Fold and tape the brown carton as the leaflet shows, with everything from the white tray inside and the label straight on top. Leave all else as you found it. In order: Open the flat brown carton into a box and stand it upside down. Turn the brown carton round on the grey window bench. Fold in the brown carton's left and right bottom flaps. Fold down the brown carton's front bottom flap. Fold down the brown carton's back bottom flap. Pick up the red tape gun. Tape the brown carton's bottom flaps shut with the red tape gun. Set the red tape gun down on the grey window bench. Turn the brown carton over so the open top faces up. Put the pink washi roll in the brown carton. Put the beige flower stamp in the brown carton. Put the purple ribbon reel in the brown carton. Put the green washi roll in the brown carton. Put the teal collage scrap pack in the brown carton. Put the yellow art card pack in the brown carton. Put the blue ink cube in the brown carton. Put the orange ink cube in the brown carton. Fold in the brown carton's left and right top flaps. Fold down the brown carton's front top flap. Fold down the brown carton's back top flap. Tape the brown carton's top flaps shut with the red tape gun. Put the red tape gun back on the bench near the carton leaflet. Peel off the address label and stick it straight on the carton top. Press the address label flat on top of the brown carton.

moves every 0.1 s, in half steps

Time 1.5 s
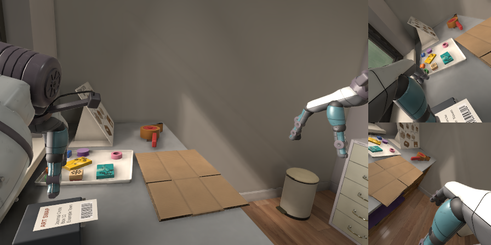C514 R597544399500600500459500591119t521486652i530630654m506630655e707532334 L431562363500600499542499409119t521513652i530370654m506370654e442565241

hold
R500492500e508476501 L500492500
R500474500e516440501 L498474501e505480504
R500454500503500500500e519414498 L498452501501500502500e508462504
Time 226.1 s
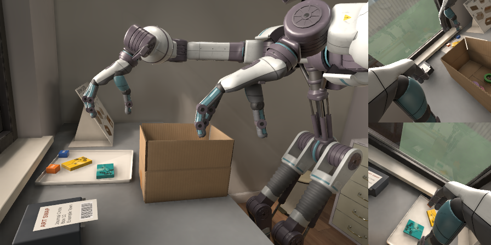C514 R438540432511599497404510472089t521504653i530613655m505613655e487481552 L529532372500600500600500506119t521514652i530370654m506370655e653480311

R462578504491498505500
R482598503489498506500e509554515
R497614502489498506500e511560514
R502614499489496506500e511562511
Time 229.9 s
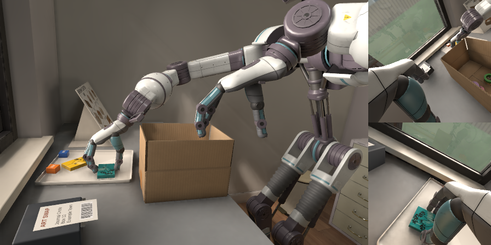C514 R434590434506599487404502472051t522520653i529592655m505592655e492508554 L529532372500600500600500506119t521514652i530370654m506370655e653480311

Ri500492499
R500484500
R500454500
R500424500500502500500t500511498i500492499m501494499e491462512
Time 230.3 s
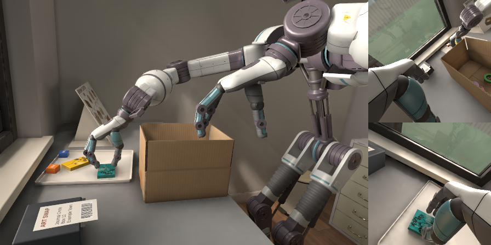C514 R434586434506599487404502472037t522529653i530585654m505588654e492507555 L529532371500600500600500506119t521514652i530370654m506370655e653480311

R498406501t500508498i500494499m501494499e490450510
R496400501502500499500t500506499e489446509
R494414502503500498500t499495502i500503501m500501501e491456502
R497458502t499496502i500501501m499499501e496478501
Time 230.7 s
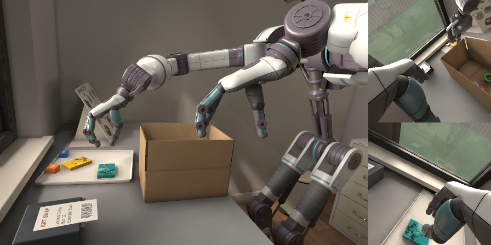C514 R434566434506599488404503473030t522533652i530582654m506584654e490497557 L529532372500600500600500506119t521514652i530370654m506370655e653480311

R497488500t499500501i500500501m499497501
Rt500504500i500497500
Rt500505500i500497500m500495500
Rt500504500i500497500m500495500 L500500500
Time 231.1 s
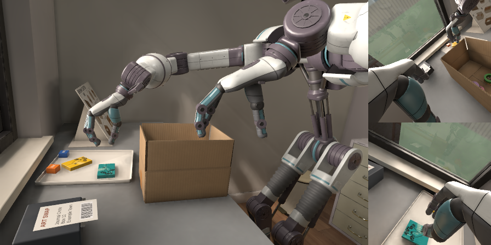C514 R433566434506599488404503473023t522536653i530580654m505579654e490496557 L529532372500600500600500506119t521514652i530370654m506370655e653480311

Rt500503500i500497500m500495500
Rt500503500i500497500m500495500
Rt500503500i500497500m500495500
Rt500503500i500497500m500495500
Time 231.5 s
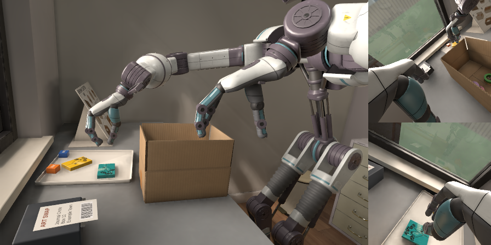C514 R433566434506599488404503473014t522540653i529576654m505573654e490496557 L529532371500600500600500506119t521514652i530370654m506370655e653480311

Rt500504500i500497500m500495500
Ri500496500m500495500
Rt499504500m500495500
Rt499504500i500496500m500495500
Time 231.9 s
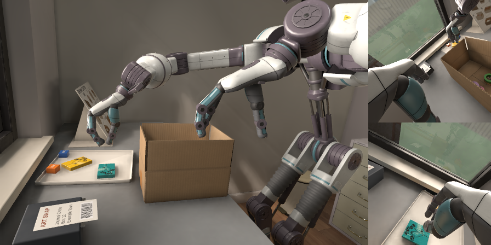C514 R433566434506599488404503473005t521544653i529572654m505567655e490496557 L529532372500600500600500506119t521514652i530370654m506370655e653480311

Rt500504500i500496500
Rt500500501i501500500m500505500
R500508500t500495500i500505500m500511500
R502516499t500491500i500509500m500513500
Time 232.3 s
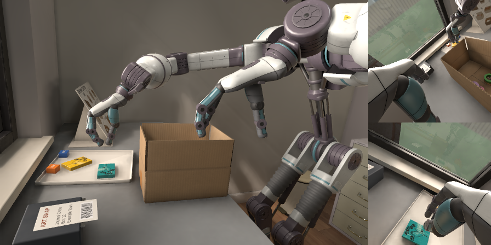C514 R433566434506599488404503473005t521544654i530571654m505570654e490496557 L529532372500600500600500506119t521514652i530370654m506370655e653480311

R503522500t500489500i500511501m500512500
R503522500498500501500t500489500i500511500m500511500
R500522500t500489500i500511500m500511500
R502524499t500489500i500511500m500511500
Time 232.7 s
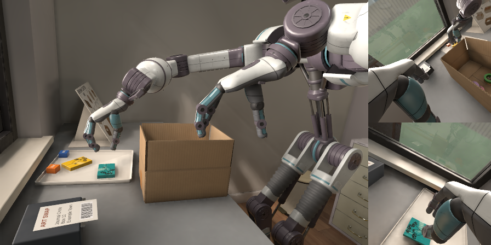C514 R434571434506599488404502473037t521530653i530587654m505587654e490499557 L529532372500600500600500506119t521514652i530370654m506370655e653480311

R502524499498500501500t500489500i500511500m500511500
R503524500t500489500i500511500m500511500
R500522500t500488500i500511500m500511500
R502522499500498503500t500488500i500511500m500511500e500506497
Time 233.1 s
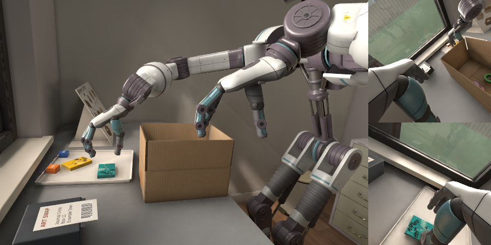C514 R434576434505599487404502473065t521515653i530601655m505601654e491502556 L529532372500600500600500506119t521514652i530370654m506370655e653480311

R503524500t500488500i500511500m500511500
R503522500
R503524500
R502524499
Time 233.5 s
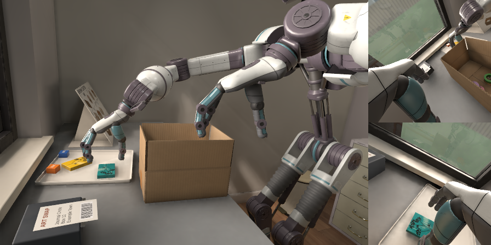C514 R434581434504599487404501472083t521506653i530610655m505610654e491504556 L529532372500600500600500506119t521514652i530370654m506370655e653480311

R502524499498500501500
R502522499
R502516499
hold
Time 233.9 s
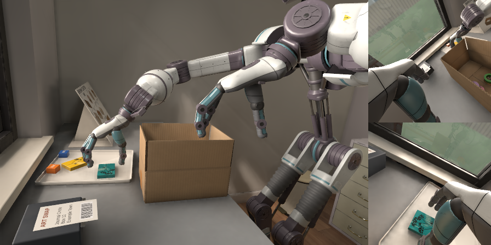C514 R435585434504599487404500472084t521506653i530610655m505610654e492507556 L529532372500600500600500506119t521514652i530370654m506370655e653480311

hold
R497514502500504500500
R495528504500508497500e500508490
R494534502500508497500
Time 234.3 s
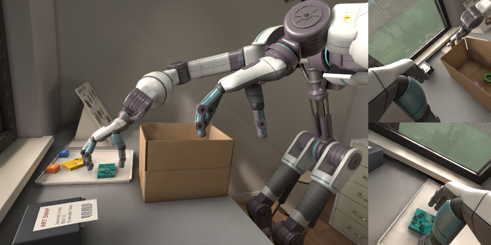C514 R434588434505599487403501475084t521506653i530610655m505610654e492508555 L529532372500600500600500506119t521514652i530370654m506370655e653480311

R492524499500506500500
R496516501
hold
hold
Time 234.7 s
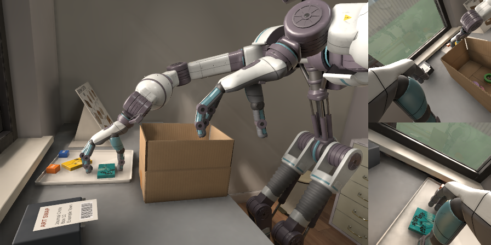C514 R433591434504599487403501477084t521506653i530610655m505610654e492510553 L529532372500600500600500506119t521514652i530370654m506370655e653480311

hold
R500504500t500501500i500498500m500498500
R500504500500500497500t500505500i500495500m500495500
hold
Rt500504500i500495500m500495501
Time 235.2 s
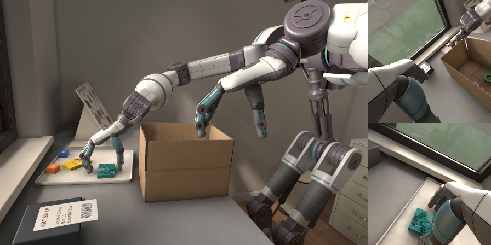C514 R433591434504599487403501477076t521510653i530605655m506607654e492510553 L529532372500600500600500506119t521514652i530370654m506370655e653480311

Rt500504500i500495500m500495501
Ri500495500m500495500
Rt500504500i500495500m500495500
Rt500504500i500495500m500495500
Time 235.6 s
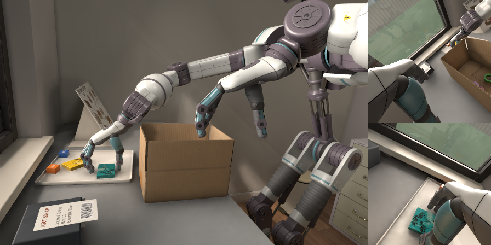C514 R433591434504599487403501477067t521513653i530599655m506603654e492510553 L529532372500600500600500506119t521514652i530370654m506370655e653480311

Rt500504500i500495500m500495500
Rt500504500i500495500m500495500
Rt500504500i500495500m500495500
Rt500504500i500495500m500495500
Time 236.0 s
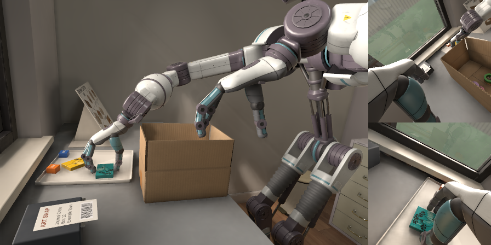C514 R433591434504599487403501477057t521517653i530593655m506598654e492510553 L529532372500600500600500506119t521514652i530370654m506370655e653480311

Rt500499500i500499500m500495500
R501502502t500499500m500496500
Rm500496501
Rm500496501
Rm500499500
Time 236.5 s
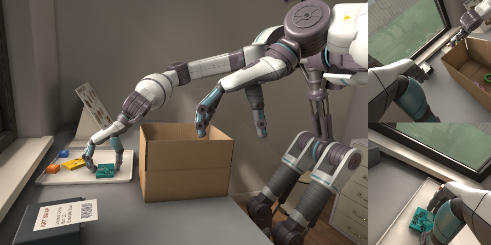C514 R433591434504599487403501477057t521516653i530593655m506593655e492510553 L529532372500600500600500506119t521514652i530370654m506370655e653480311

R503502500t501506499i500497499
Rt501511499i500494499m500498499
Rt501513499i500492499m500496499
hold
R500496500t500512499i500491499m500494499
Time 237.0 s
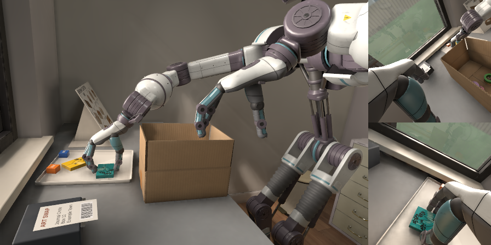C514 R433591434505599487403502477053t522519653i530592654m506593654e492510553 L529532372500600500600500506119t521514652i530370654m506370655e653480311

R500470500
R498436501m500495499e492466509
R497410500e490452510
R497400500502500499500e489448509
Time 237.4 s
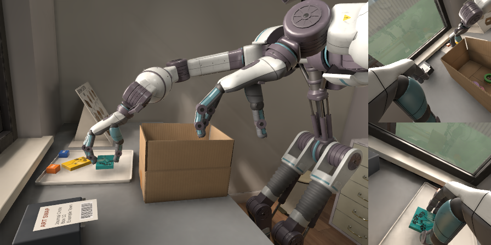C514 R433580434505599487403502477052t521519653i530591655m506592654e491504555 L529532371500600500600500506119t521514652i530370654m506370655e653480311

R496396501503500498500e489446506
R494392502e491444505
R490388503503498498500e491442502
R491392502505498496500e492444499
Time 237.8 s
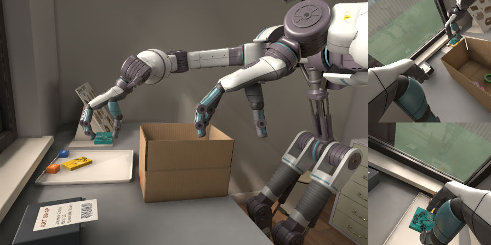C514 R432557435506599488403503477052t521519653i530591655m506592654e489492557 L529532371499600500600500506119t521514652i530370654m506370655e653480311

R505404496e492452496
R520416490502500496500e495458496
R543440484502500496500e495470491
R563460477503500498500e496478488
